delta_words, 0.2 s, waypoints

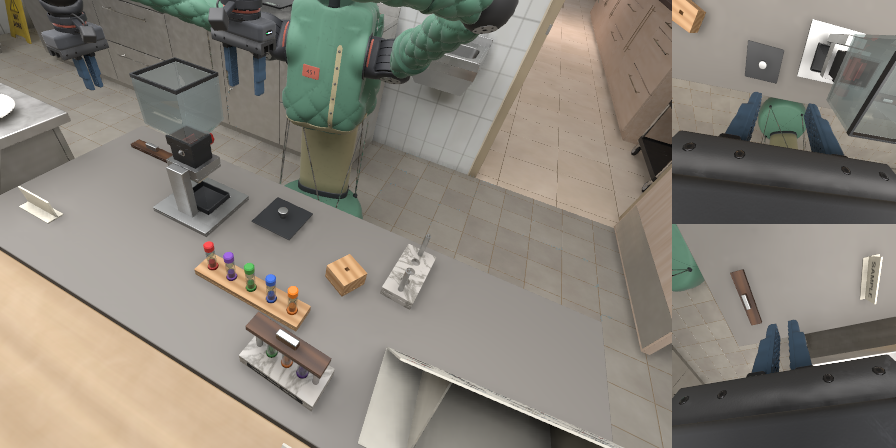R -552 415 837, 0 100 0, -45 0 -89, 12. L -145 304 681, -1 100 -1, -89 0 46, 52. Base. Camera 687, 8 70 71, 99 -12 0

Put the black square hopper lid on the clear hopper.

R left 1 down 1 L right 13 down 48 away 1 tipaway 0 B500500500
